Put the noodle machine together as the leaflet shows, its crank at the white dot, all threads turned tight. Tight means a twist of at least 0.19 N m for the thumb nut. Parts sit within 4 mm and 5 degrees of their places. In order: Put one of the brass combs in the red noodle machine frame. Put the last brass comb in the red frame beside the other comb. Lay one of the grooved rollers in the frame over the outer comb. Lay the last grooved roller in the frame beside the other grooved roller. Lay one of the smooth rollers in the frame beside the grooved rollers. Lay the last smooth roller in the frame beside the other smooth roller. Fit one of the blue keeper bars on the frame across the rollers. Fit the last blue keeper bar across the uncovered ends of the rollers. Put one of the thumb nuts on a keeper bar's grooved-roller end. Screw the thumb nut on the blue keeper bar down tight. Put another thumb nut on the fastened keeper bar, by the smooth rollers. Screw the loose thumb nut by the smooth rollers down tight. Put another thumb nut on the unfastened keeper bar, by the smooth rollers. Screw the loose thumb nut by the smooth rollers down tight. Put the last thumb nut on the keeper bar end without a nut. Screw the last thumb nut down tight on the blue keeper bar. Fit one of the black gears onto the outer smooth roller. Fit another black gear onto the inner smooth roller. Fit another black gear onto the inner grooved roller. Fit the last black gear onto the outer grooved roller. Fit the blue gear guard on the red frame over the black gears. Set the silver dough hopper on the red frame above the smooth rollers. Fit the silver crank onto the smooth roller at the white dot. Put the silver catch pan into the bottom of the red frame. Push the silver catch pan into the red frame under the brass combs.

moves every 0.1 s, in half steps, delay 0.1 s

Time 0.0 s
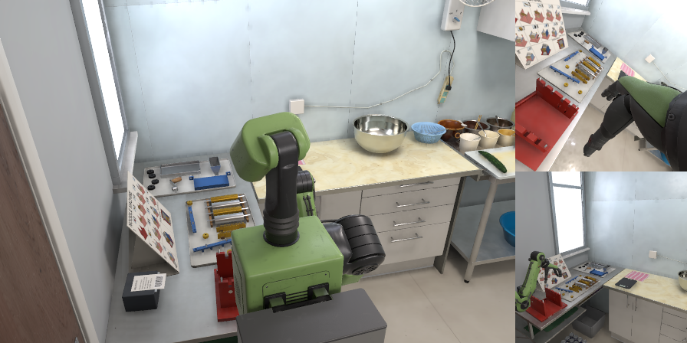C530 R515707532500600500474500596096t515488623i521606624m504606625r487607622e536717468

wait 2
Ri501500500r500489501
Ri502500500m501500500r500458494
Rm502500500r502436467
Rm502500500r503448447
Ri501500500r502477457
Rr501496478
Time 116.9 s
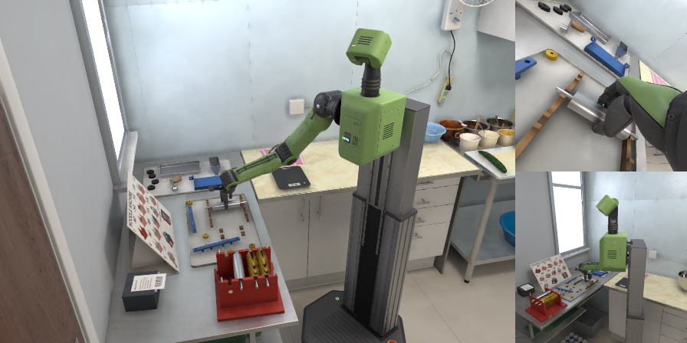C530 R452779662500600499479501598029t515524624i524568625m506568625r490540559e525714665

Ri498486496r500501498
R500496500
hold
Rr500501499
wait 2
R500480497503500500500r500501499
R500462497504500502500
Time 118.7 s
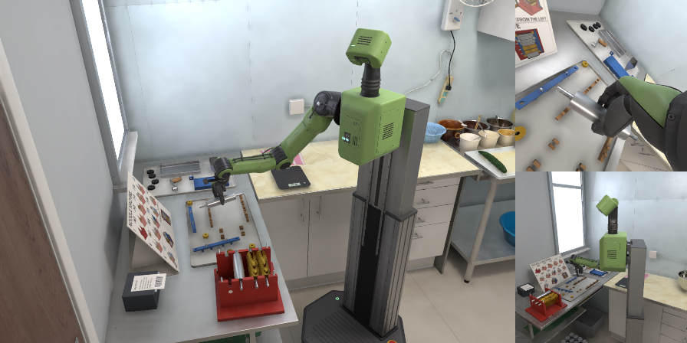C530 R450753630516598491455515588029t515524624i524568625m506568625r490543556e516714649

R494464382481466488500
R497462382481464488500
R501460381482462489500
R505460383482460492500
R510458381482458492500
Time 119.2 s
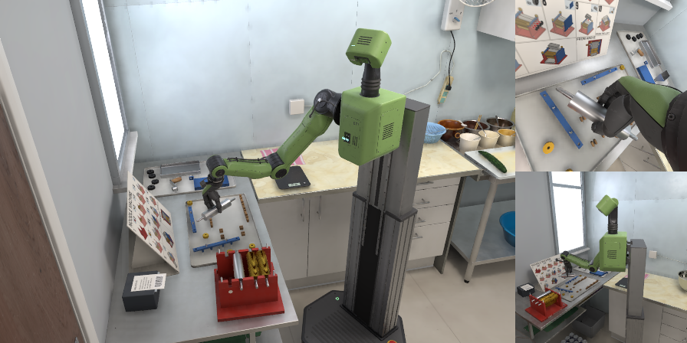C530 R449744599531593482432535564029t515524624i524569625m506569625r490543556e512711628

R517460383483458491500
R525464383486458488500
R534470384488456487500
R545480387489456485500
R557492392491456481500
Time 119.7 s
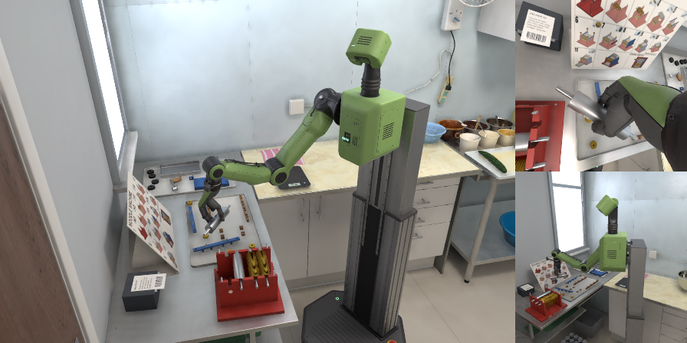C530 R456736568548587486418550527029t515525624i524569625m506569626r490543556e511705606

R568502400494456479500
R571506415496458479500
R562508434498466483500
R547506453499476487500
R526502475499488493500
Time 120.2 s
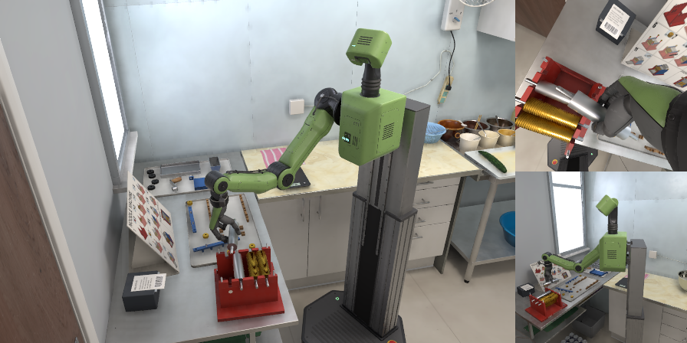C530 R473737546565576504424565495029t515525624i524569625m506569626r490543556e516700591

R510498493
hold
hold
hold
hold
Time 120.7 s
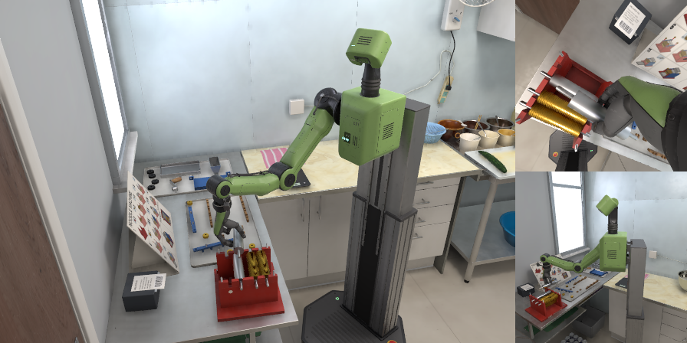C530 R475738545566575506426566493029t515525624i524569625m506569626r490543556e517700591

hold
R503498500
hold
hold
hold
B504500502
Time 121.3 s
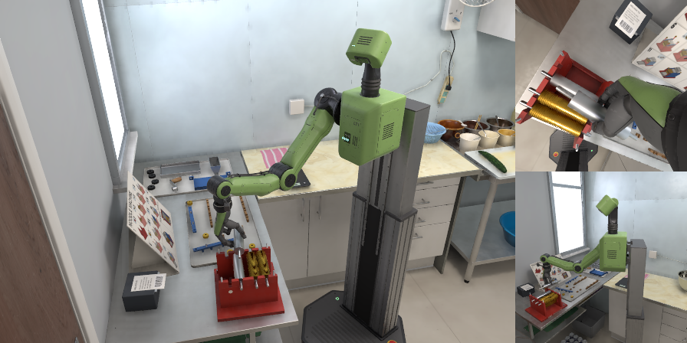C530 R476738545566575506426567493029t515525624i524569625m506569626r490543556e517701591

B517500508
B533500516
B542501522
B543501523
B534501517
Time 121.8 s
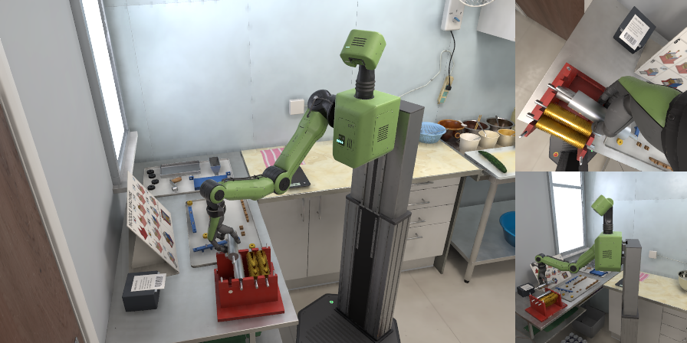C530 R467738530566575509426567489029t515525624i524569625m506569626r490543556e505701576

B517500508
Rt502527491i498485496m500485494
hold
hold
hold
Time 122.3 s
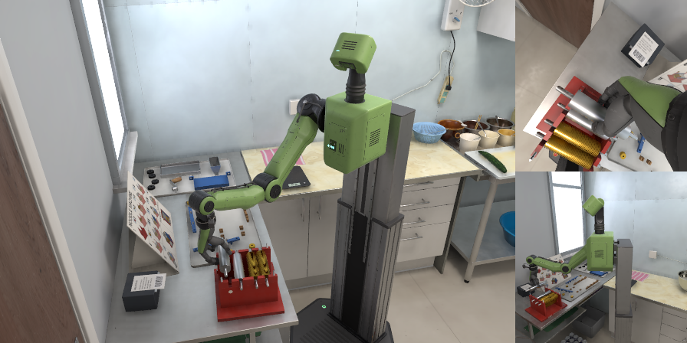C530 R465737524566575510426566487029t515525624i523569625m507569626r490543556e502701572

hold
hold
R503492503
hold
hold
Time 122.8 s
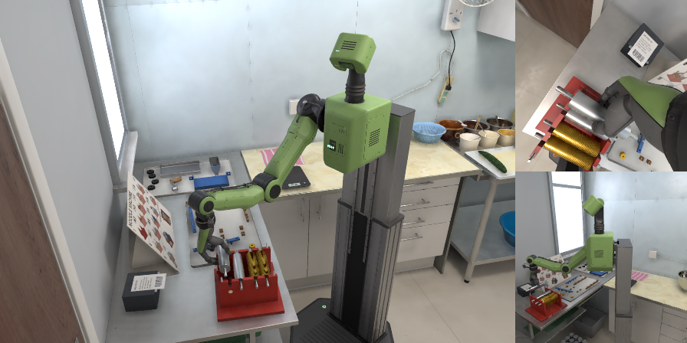C530 R464738523566575510426566488029t515525624i523569625m507569626r490543556e502700572

R507512504501498499500
R515528510502496496500
R515534513503498497500
R508528509
R501518504
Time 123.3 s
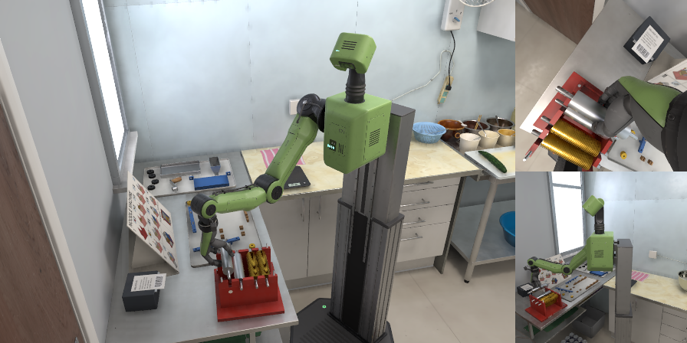C530 R467744525567573512428568487029t515525624i523569625m507569626r490543556e504704574

hold
hold
hold
hold
hold
